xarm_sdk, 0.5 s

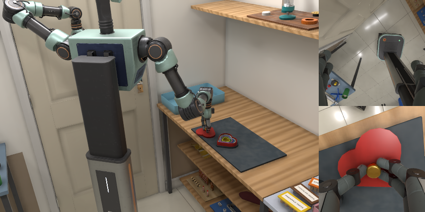R 391 -383 857, 0 0 -100, 89 46 0, 15, tips 0 -16 145, 12 16 146, -12 17 146. L 315 327 1324, 0 0 -100, 0 -100 0, 126, tips 0 75 145, 12 -74 147, -12 -74 147. Base. Camera -1311 -732 1852, 85 32 -43, 31 -95 -8
right.set_servo_cartesian([391.0, -382.9, 856.9, 179.9, 0.3, 117.6])
right.set_gripper_position(100)
right.move_thumb(0.0, -15.8, 145.0)
right.move_index(11.5, 16.0, 146.2)
right.move_middle(-11.5, 16.5, 146.2)
left.set_servo_cartesian([314.6, 326.7, 1323.5, 180.0, 0.1, 0.0])
left.set_gripper_position(850)
left.move_thumb(0.0, 75.1, 145.4)
left.move_index(11.5, -74.1, 146.5)
left.move_middle(-11.5, -74.1, 146.5)
base.move(0.0, 0.0, 0.0)

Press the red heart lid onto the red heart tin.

right.set_servo_cartesian([391.2, -383.7, 879.9, 179.8, 0.4, 118.1])
right.set_gripper_position(0)
right.move_thumb(0.0, -2.3, 139.0)
right.move_index(11.5, 4.8, 142.0)
right.move_middle(-11.5, 5.4, 142.1)
left.set_servo_cartesian([314.4, 326.4, 1323.8, 180.0, 0.1, 0.0])
